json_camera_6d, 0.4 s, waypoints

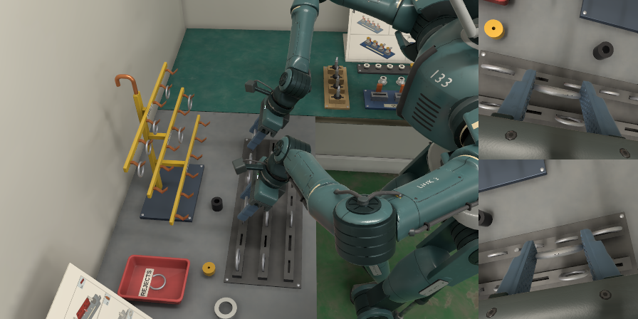R 38 -61 1239, -46 58 67, 11 -71 69, 51. L 13 108 1079, -46 58 67, 11 -72 69, 51. Base. Camera 969, -4 -70 -72
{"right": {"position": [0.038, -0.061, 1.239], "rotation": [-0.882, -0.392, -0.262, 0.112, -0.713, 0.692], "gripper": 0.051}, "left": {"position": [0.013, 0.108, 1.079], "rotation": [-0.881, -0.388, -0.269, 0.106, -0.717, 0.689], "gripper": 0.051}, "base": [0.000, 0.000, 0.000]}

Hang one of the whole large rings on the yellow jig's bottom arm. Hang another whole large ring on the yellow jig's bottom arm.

{"right": {"position": [-0.071, -0.069, 1.238], "rotation": [-0.880, -0.394, -0.265, 0.110, -0.712, 0.693], "gripper": 0.045}, "left": {"position": [-0.091, 0.076, 1.100], "rotation": [-0.879, -0.391, -0.273, 0.106, -0.719, 0.687], "gripper": 0.045}, "base": [0.000, 0.000, 0.000]}
